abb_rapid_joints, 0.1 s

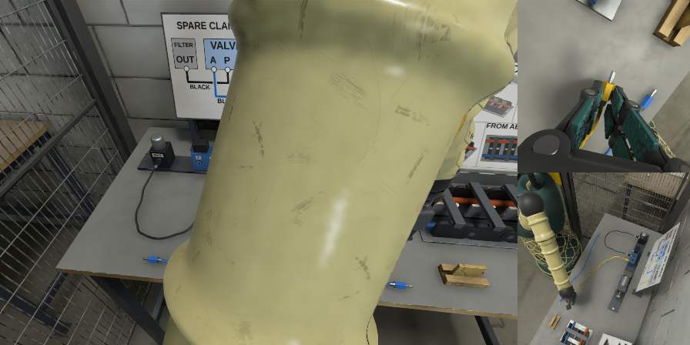R joints 154 15 -42 114 10 -36 36, 507 -636 68, 0 -1 -100, -100 -2 0, 14. Torso joints 527. Camera 161 -317 651, 71 -2 -70, -5 -100 -3
MoveAbsJ [154.4,15.3,-42.3,114.4,10.4,-36.4,36.4], vmax, fine, tool0;
g_MoveTo 14.3;
Set_torso [526.8];

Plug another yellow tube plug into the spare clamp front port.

MoveAbsJ [155.8,14.5,-37.4,113.6,5.5,-38.4,29.1], vmax, fine, tool0;
g_MoveTo 0.4;
